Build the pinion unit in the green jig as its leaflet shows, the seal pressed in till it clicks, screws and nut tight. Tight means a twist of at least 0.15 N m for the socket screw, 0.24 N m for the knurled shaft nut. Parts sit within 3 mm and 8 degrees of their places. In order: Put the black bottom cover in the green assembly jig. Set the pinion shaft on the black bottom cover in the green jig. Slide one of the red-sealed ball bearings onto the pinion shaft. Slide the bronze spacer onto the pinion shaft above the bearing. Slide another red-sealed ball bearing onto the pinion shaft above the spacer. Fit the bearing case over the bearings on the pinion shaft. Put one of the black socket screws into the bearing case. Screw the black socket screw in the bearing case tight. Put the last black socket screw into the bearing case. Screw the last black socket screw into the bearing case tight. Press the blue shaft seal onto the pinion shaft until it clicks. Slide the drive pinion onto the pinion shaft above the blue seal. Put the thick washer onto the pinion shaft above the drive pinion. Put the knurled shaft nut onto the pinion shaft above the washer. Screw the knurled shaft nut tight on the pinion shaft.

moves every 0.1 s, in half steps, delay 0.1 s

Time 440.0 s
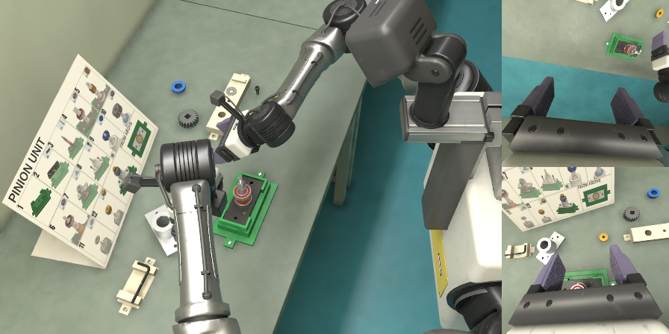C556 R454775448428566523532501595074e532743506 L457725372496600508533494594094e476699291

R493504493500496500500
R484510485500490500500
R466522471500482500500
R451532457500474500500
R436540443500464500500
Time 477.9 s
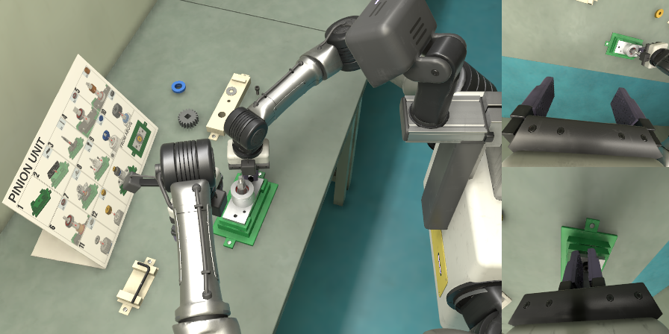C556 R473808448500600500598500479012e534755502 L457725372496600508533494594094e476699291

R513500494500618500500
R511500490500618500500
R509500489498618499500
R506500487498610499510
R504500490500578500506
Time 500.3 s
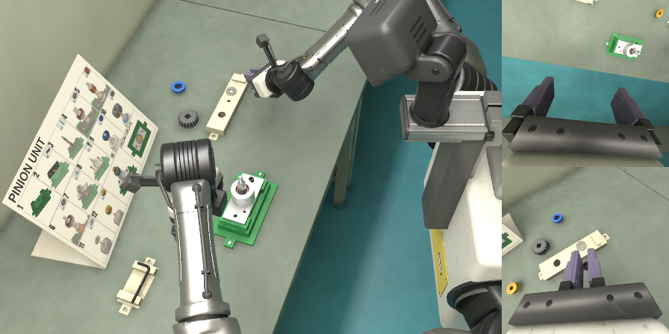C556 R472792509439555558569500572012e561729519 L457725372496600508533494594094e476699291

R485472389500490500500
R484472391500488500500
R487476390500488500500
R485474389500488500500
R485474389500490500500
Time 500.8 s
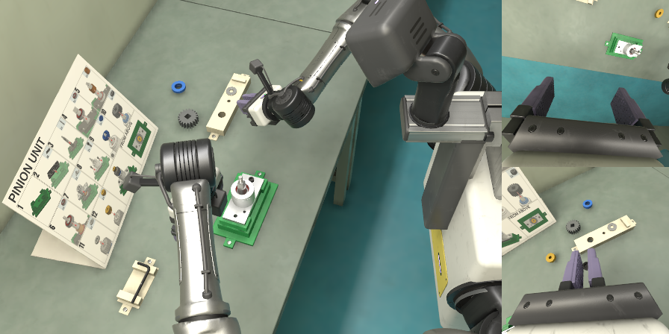C556 R468785480434555552561500579012e549737514 L457725372496600508533494594094e476699291

R485472389499490502500
R485474389499488502500
R487474390500488500500
R485474389500488500500
R485474389500488500500
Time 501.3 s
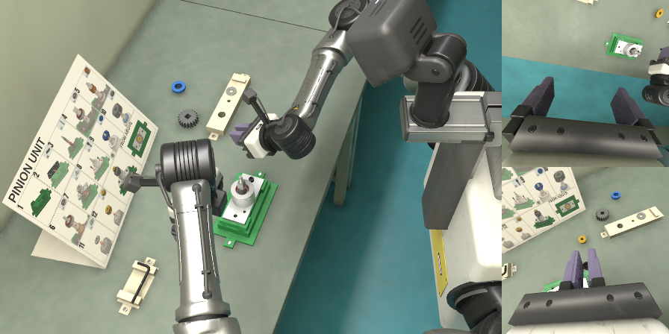C556 R465778451429554545553500585012e530748503 L457725372496600508533494594094e476699291

R487476390500490500500e416528430
R488480395500490500500
R487500412500488500500
R490526430500488500500
R494558456500488500500
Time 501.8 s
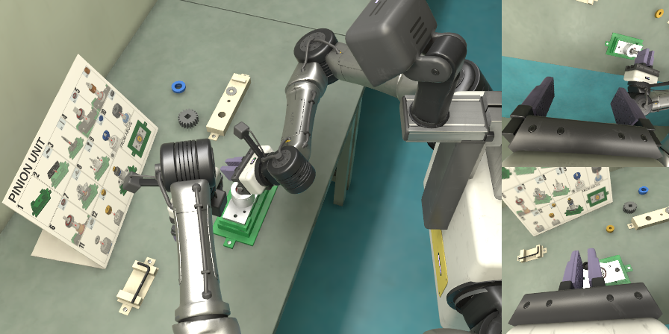C556 R462774425425554537544500590012e513755487 L457725372496600508533494594094e476699291

R498582477500488500500
R500590493500490500500
R501584498500492500500
R501564498500494500500
R500540500500496500500
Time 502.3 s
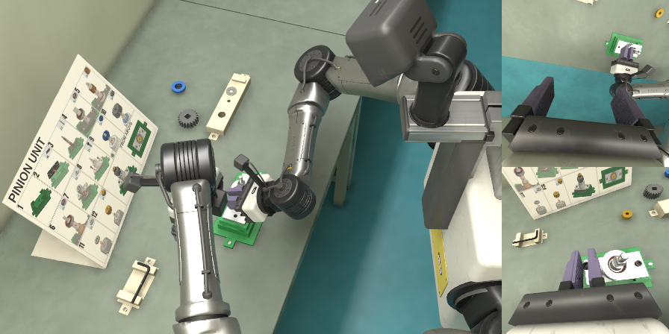C556 R461794421422554531537500593012e517762485 L457725372496600508533494594094e476699291

R500518500
R500506500
hold
R500500500
hold
hold
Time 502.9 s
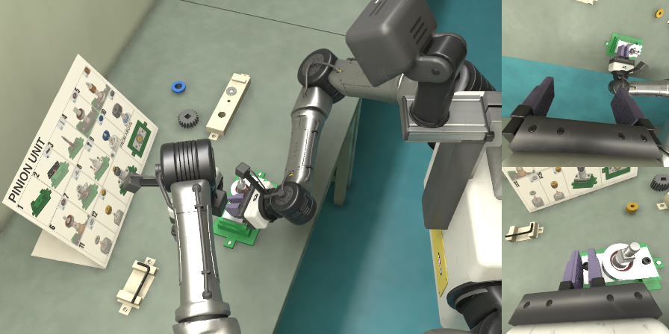C556 R461798420422554530536500593012e518763485 L457725372496600508533494594094e476699291

hold
R500502500
R499506502
R499510502
R500510500
R500510500
R500510500
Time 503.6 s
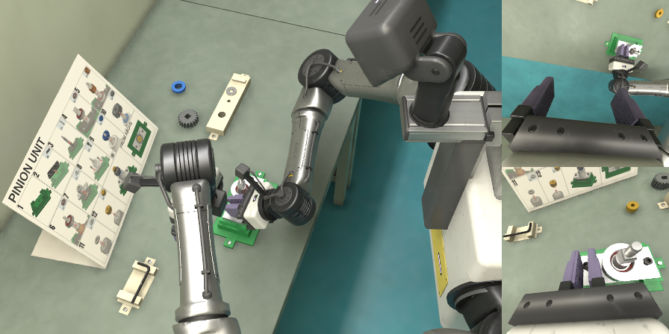C556 R461800421421554530536500593012e518764485 L457725372496600508533494594094e476699291

R500512500
R500512500
R500510500
R500510500
R500510500
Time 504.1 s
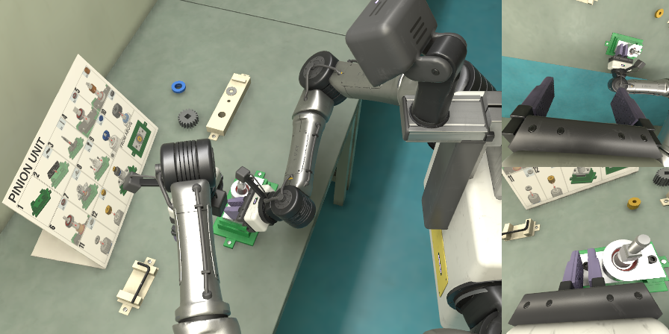C556 R461803421422554530536500593012e519765484 L457725372496600508533494594094e476699291

R502510501
R502508501
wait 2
R500502500500500500510
R500498500498500499508
R500482500496502495500
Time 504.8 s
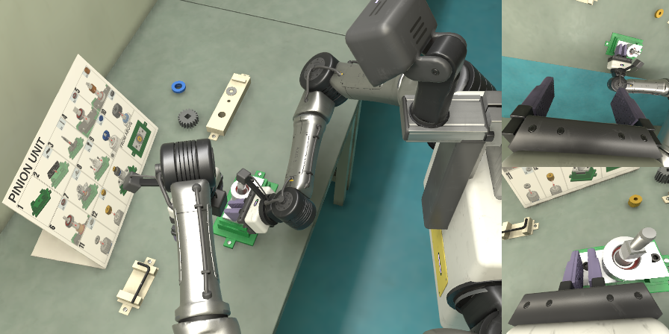C556 R461804421421554530536500593012e519765484 L457725372496600508533494594094e476699291

R500468500494504491500
R501466498488508485500
R503486499484512476500
R506500499480516471500
R507506497476518466500
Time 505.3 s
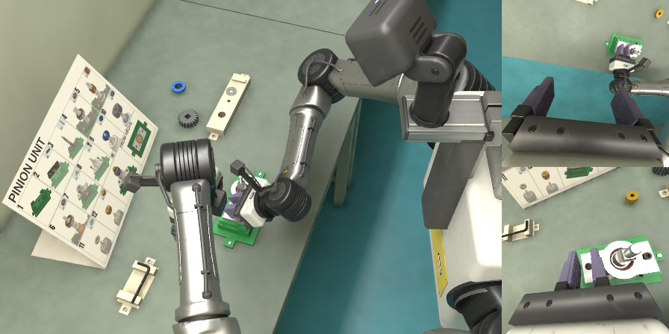C556 R461799421432567529542504591020e518763485 L457725372496600508533494594094e476699291

R508508495472520461500
R509508496472522459500
R510506495472522459500
R510504492472522459500
R508502491472522459500
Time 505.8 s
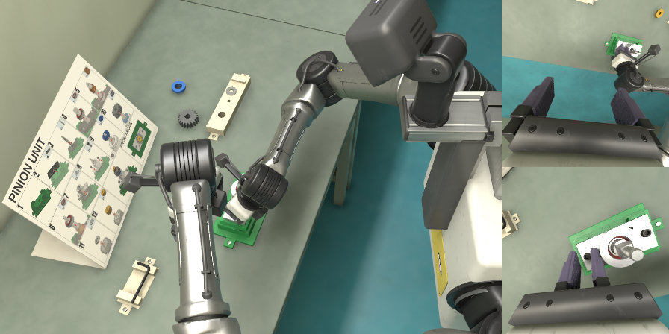C556 R464801419465592519560506580020e517764483 L457725372496600508533494594094e476699291

R508502491474520462500
R507504493478518467500
R507510493481514474500
R503526495487510480500
R502536497491506487480
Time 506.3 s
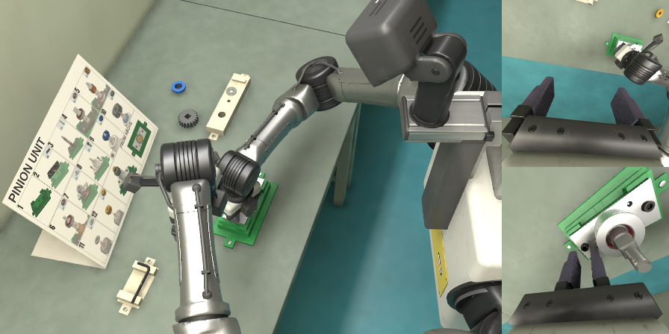C556 R466803417495600503573501568020e516766481 L457725372496600508533494594094e476699291

R501526498494504494500
hold
R499500502500500500500
hold
hold
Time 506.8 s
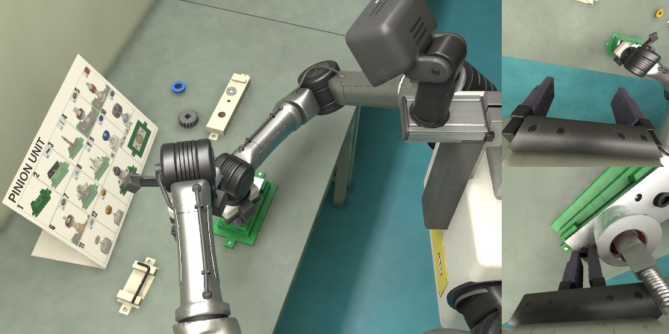C556 R466807417500600500575500566012e517767480 L457725372496600508533494594094e476699291

R494500498500546500500
R489500495500594500500
R486500496500618500500
R487500499500618500500
R487500501500616500500e505524477
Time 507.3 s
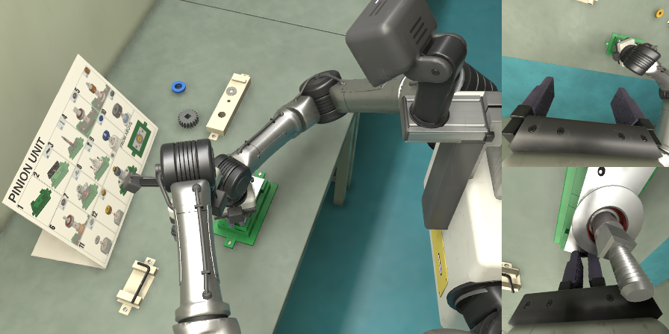C556 R463807416500600500600500498012e519773475 L457725372496600508533494594094e476699291

R488500504500616500500e498508489
R489500507500618500500e498500496
R489500510500618500500e499500497
R493500512500618500500e501504498
R494500513500612500510e502504501
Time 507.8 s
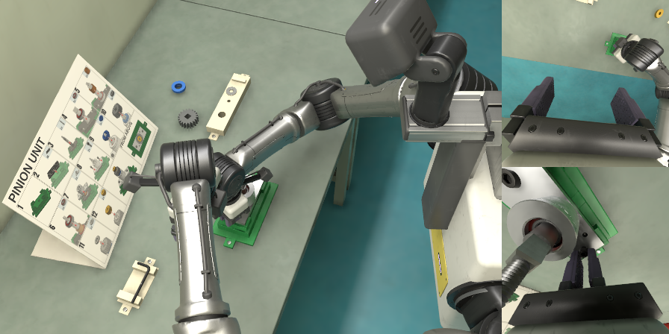C556 R460807418500600500548500412012e519775474 L457725372496600508533494594094e476699291

R496500510500580500506e503504499
hold
R502500497500468500500
R504500490500414500500
R506498487500386500500
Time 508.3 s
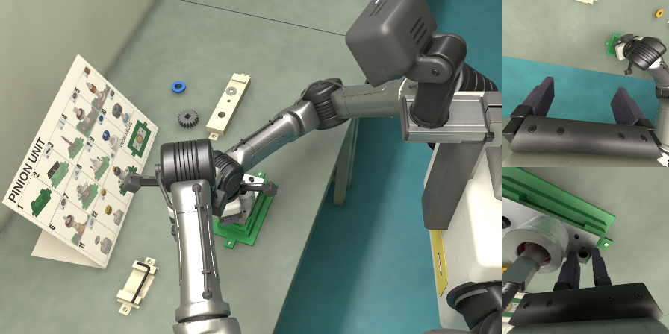C556 R460807418500600500542500409022e518773475 L457725372496600508533494594094e476699291

R507498488500382500500
R511500490500382500500
R513500494500382500500
R514500497500382500500
R514500500500384500500
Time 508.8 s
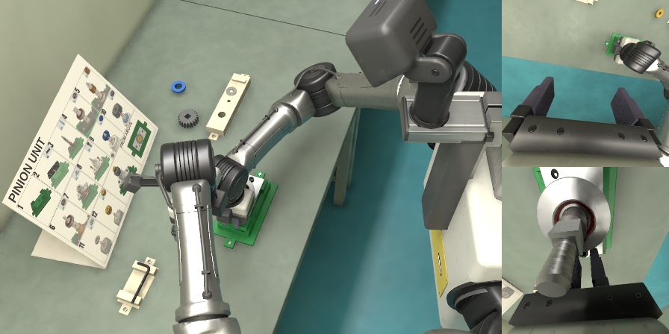C556 R463807416500600500600500492018e515765480 L457725372496600508533494594094e476699291

R515500502500382500500
R513500506500388500482
R508500505500420500500
hold
R495498497500532500500
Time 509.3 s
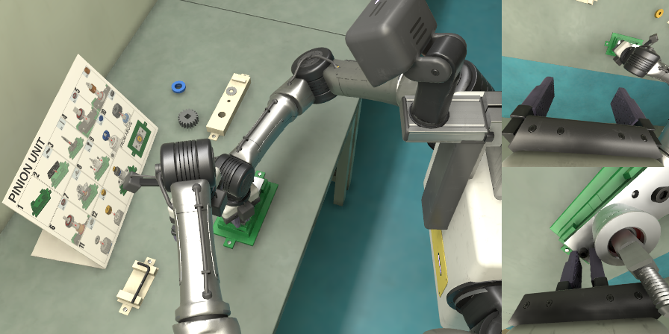C556 R466807417500600500577500564013e514760483 L457725372496600508533494594094e476699291

R490498494500586500500
R486498496500614500500
R485498498500620500500
R486498500500618500500
R486498503500618500500
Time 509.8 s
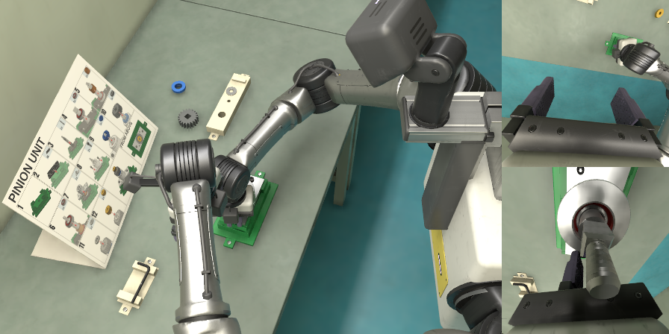C556 R463807416500600500598500478012e515767479 L457725372496600508533494594094e476699291

R487498506500618500500
R487498509499618502500
R491498511500618500500
R493498512500612500510
R495498508500578500506
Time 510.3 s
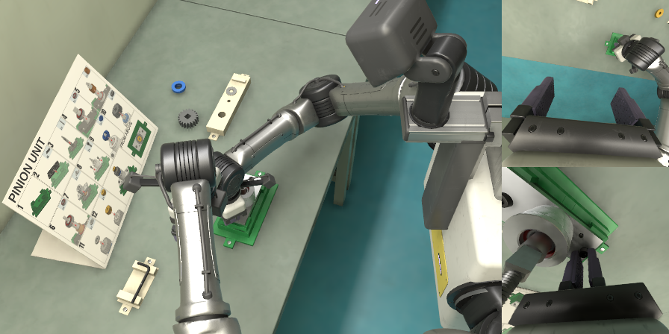C556 R460807419500600500530500405012e519774474 L457725372496600508533494594094e476699291

R498498503
R500498496500468500500
R504500490500414500500
R507502488500388500500
R509500489500382500500
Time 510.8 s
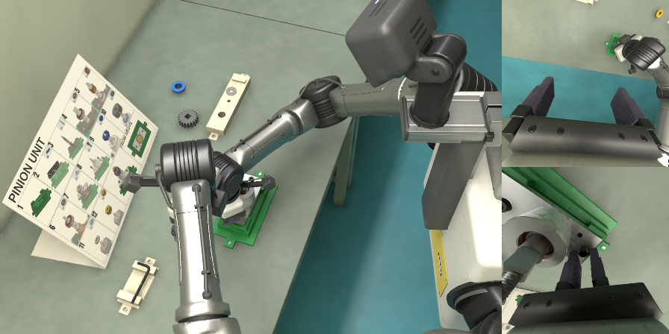C556 R461807417500600500560500420018e517772476 L457725372496600508533494594094e476699291

R513500491500382500500
R513500494500382500500
R514500497500382500500
R514500500500382500500
R513500501500382500500
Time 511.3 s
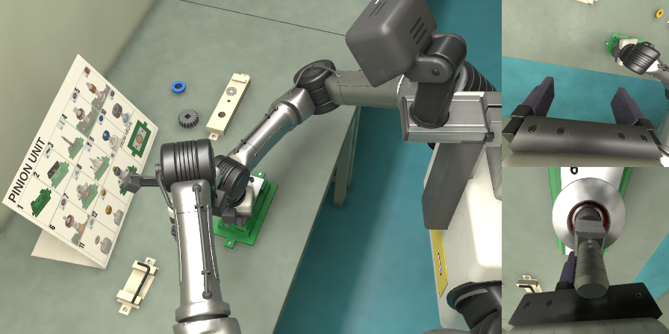C556 R464807416500600500599500513018e514764481 L457725372496600508533494594094e476699291

R511500505500390500482
R508500505500422500500
hold
R497500498498532499500
R490498494500584500500
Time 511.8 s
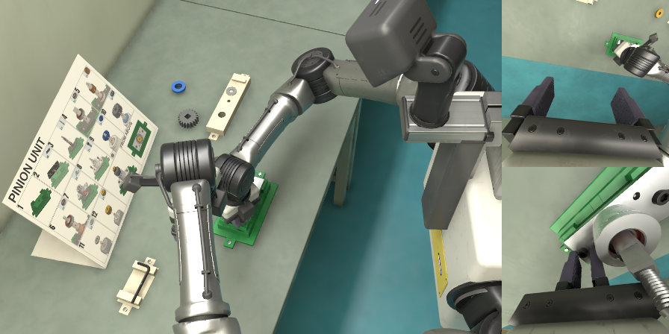C556 R465807417500600500583500556013e514761483 L457725372496600508533494594094e476699291

R487500494500612500500
R485500498500618500500
R486500500500620500500e505522482
R486500503500618500500
R487500506500618500500
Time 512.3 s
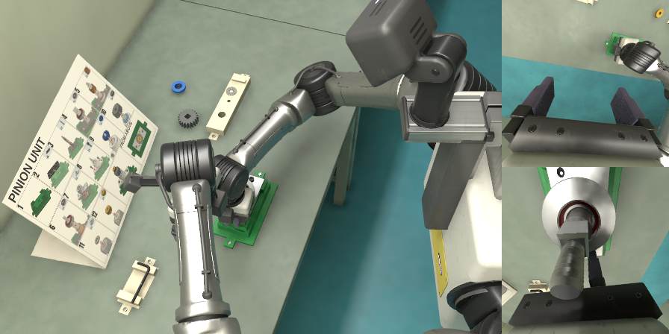C556 R462807417500600500591500458012e515767478 L457725372496600508533494594094e476699291

R487500509500618500500
R491500511500618500500
R493500512500612500510
R496500510500578500506
hold
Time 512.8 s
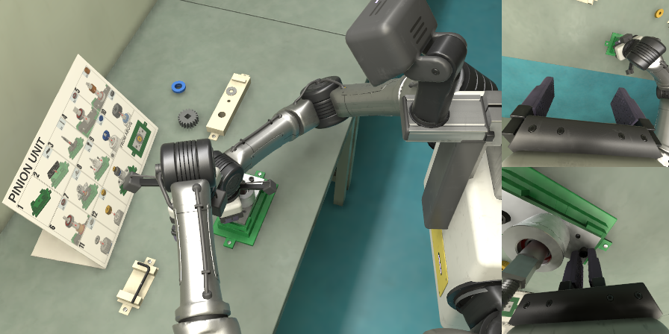C556 R460807419500600500518500402012e519775474 L457725372496600508533494594094e476699291

R500498496500468500500
R502500489500414500500
R506500487499388502500
R509500489500382500500
R513500491500382500500
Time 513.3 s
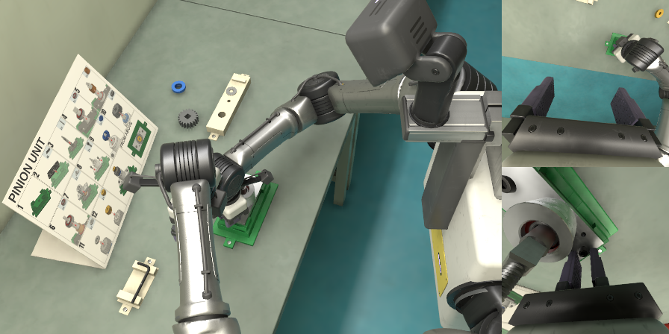C556 R461807417500600500575500434018e516770477 L457725372496600508533494594094e476699291

R513500494500382500500
R514500497500382500500
R514498500500382500500
R515498502500382500500
R513500506500388500482
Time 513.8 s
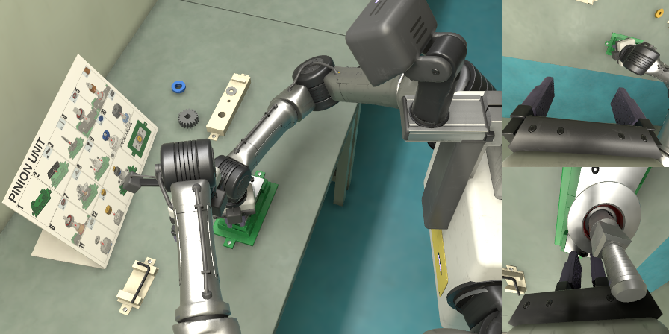C556 R465807416499600500594500533018e514762482 L457725372496600508533494594094e476699291

R508500505500422500500
R505500503500460500500
R500500500500484500500
hold
hold
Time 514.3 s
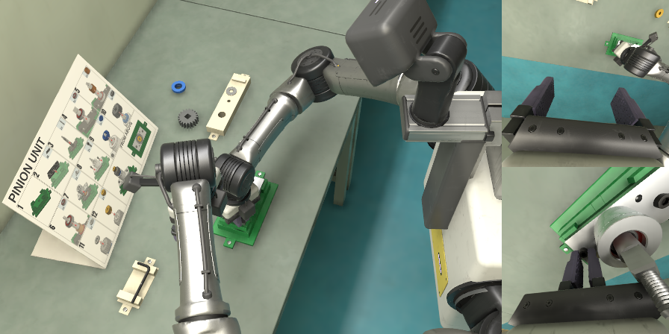C556 R466807417500600500575500567012e514759484 L457725372496600508533494594094e476699291

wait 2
R493500496500548500500
R490500494500594500500
R485500493500616500500
R485500498498618499500
R486500500500618500500
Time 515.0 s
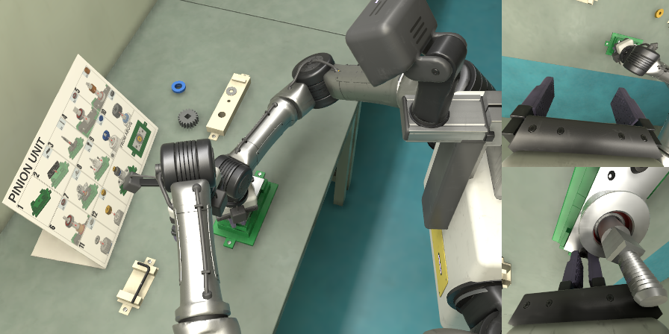C556 R464807416500600500600500510012e514765480 L457725372496600508533494594094e476699291

R486500503500618500500
R487500506500618500500
R487500509499618502500
R491500511499618502500
R493500512500612500510
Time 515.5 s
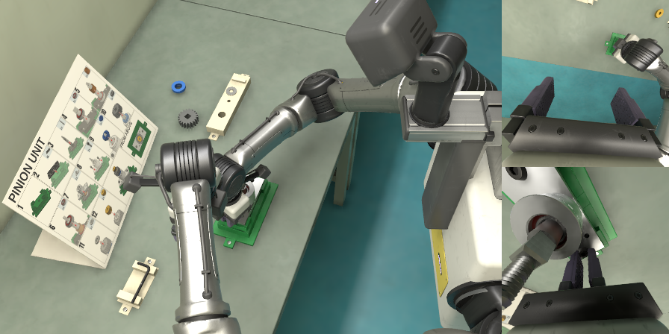C556 R461807418500600500557500418012e518773475 L457725372496600508533494594094e476699291

R495500508500578500506
R498500503
R500500496500468500500
R504500490500414500500
R507498488500388500500
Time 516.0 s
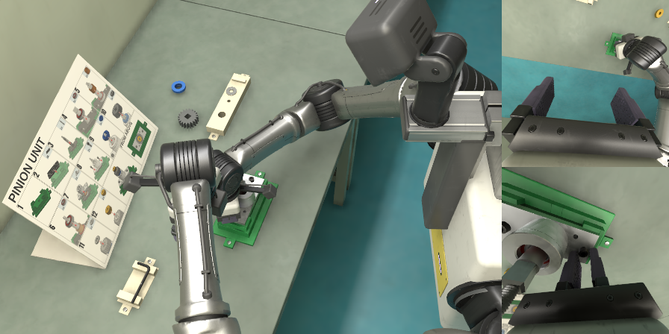C556 R460807419500600500533500405018e518773475 L457725372496600508533494594094e476699291

R509500489500382500500
R511500490500382500500
R513500494500382500500
R514500497500384500500
R514500500500382500500
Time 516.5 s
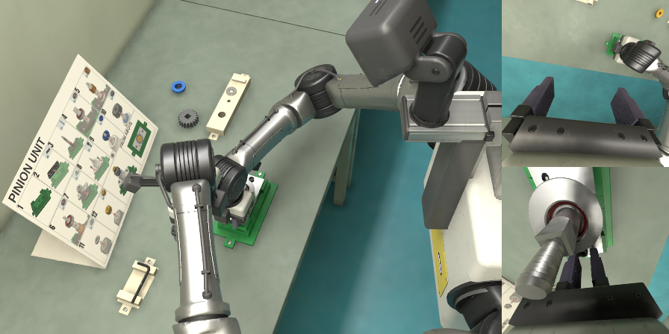C556 R463807416500600500598500481018e515766479 L457725372496600508533494594094e476699291

R513498501500382500500
R511498505500390500482
R508500505498422499500
hold
R497500498500530500500
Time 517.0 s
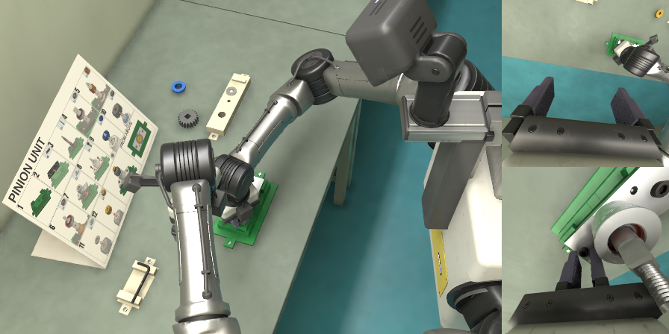C556 R466807417500600500578500563014e514760483 L457725372496600508533494594094e476699291

R490500494500586500500
R487500494500614500500
R485500498500618500500e503524483
R486500500500618500500
R486500503500618500500
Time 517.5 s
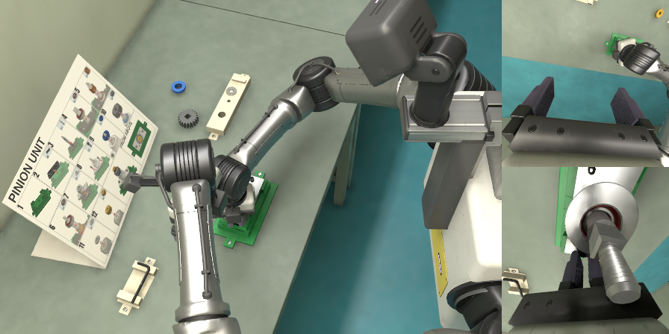C556 R463807416500600500599500489012e515766479 L457725372496600508533494594094e476699291

R487500506500618500500
R487500509500618500500
R491500511500618500500
R493500512500612500510
R496500510500578500506
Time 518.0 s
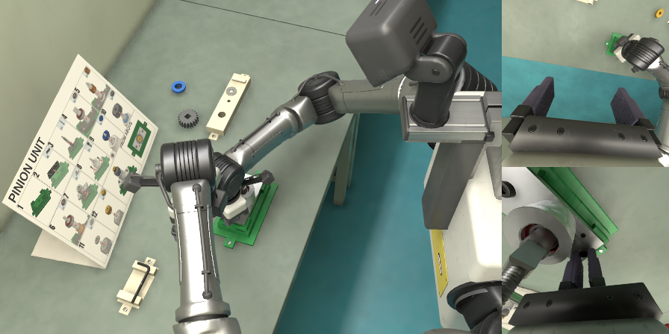C556 R460807418500600500539500408012e518774475 L457725372496600508533494594094e476699291

R498500503
R500500496500468500500
R502500489500416500500
R507500488500388500500
R509500489500382500500
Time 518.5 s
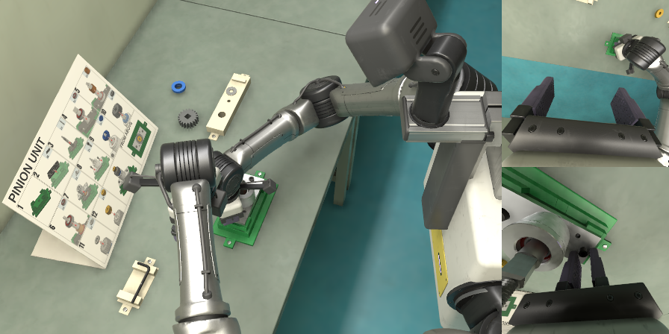C556 R460807418500600500551500414018e517771476 L457725372496600508533494594094e476699291

R513500491500382500500
R513500494500382500500
R514498497500382500500
R514498500500382500500
R515500502500382500500
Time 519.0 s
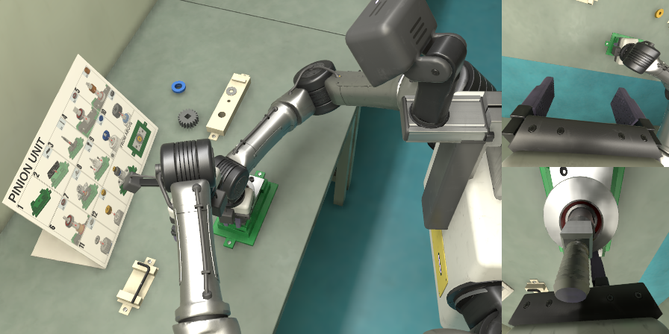C556 R464807416500600500600500502018e514764481 L457725372496600508533494594094e476699291

R513500506500388500482
R507500504498420499500
hold
R497500498500532500500
R490500494500586500500
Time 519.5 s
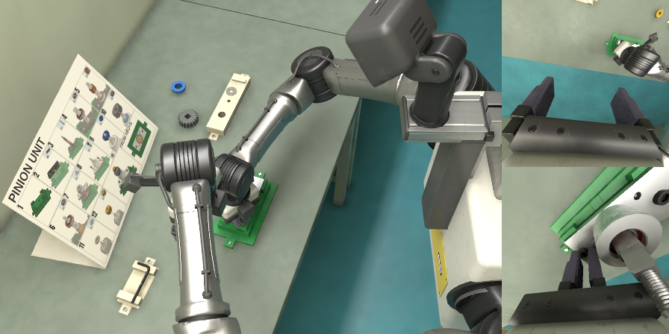C556 R466807417500600500578500562012e514760483 L457725372496600508533494594094e476699291

R487500494500614500500
R485500498500618500500
R486500500500618500500
R486500503500618500500
R487500506500618500500
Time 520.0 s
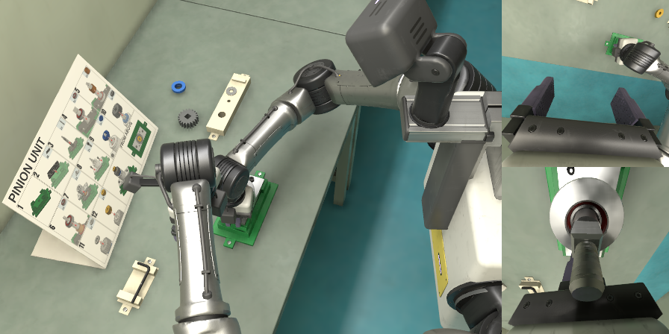C556 R462807416500600500595500468012e515768478 L457725372496600508533494594094e476699291

R487500509500618500500
R491500511500618500500e513524487
R493500512500612500510
R497500508500578500506
hold
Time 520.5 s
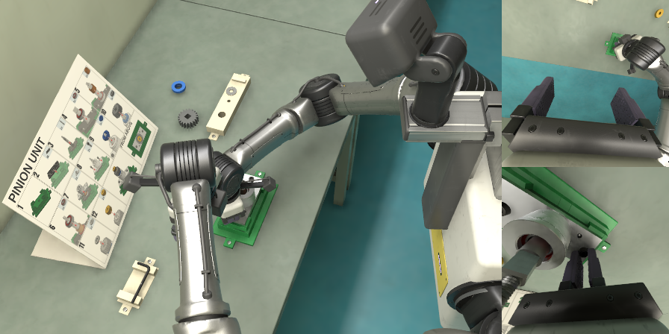C556 R460807419500600500522500402012e519774474 L457725372496600508533494594094e476699291

R500500496500468500500
R504500490500414500500
R506500490499388502500
R509500489500382500500
R511500490500382500500
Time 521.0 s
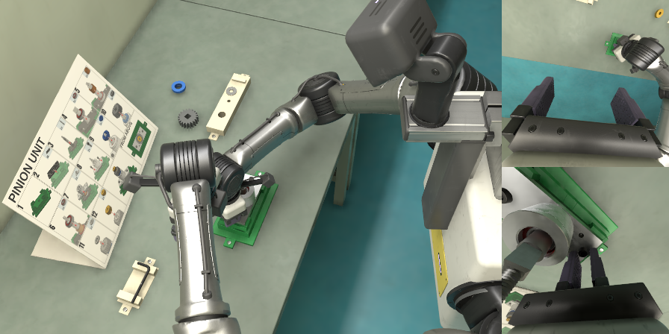C556 R461807417500600500568500427018e516769477 L457725372496600508533494594094e476699291

R511500493500382500500
R514500497500382500500
R514500500500382500500
R515500502500382500500
R513500506500390500482
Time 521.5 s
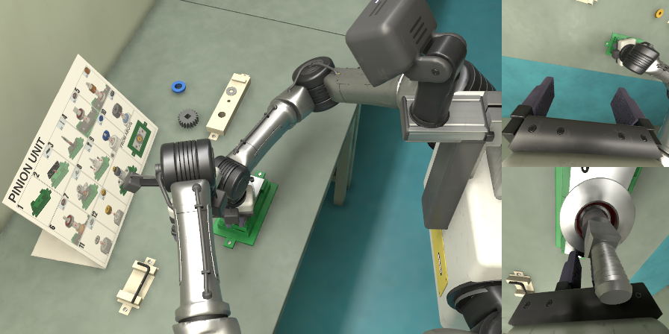C556 R464807416500600500597500523018e514762482 L457725372496600508533494594094e476699291

R508498505500422500500
R503498502500458500500
R500500500500484500500
hold
hold
